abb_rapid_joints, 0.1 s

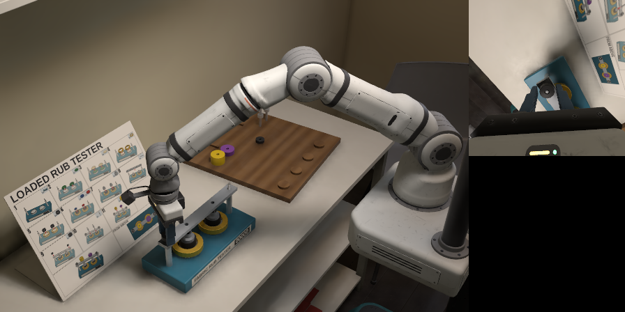R joints -47 52 75 0 53 -16, 510 484 146, 1 0 -100, 89 -45 0, 37. Torso joints 537. Base. Camera -287 1307 1203, 47 -66 -58, -81 -59 1
MoveAbsJ [-47.1,52.3,74.5,-0.2,52.7,-16.2], vmax, fine, tool0;
g_MoveTo 36.9;
Set_torso [536.5];
Set_base [0.0,0.0,0.0];

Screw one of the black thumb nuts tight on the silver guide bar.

MoveAbsJ [-47.2,52.4,74.5,-0.6,52.6,-43.4], vmax, fine, tool0;
Set_base [0.2,0.0,0.0];
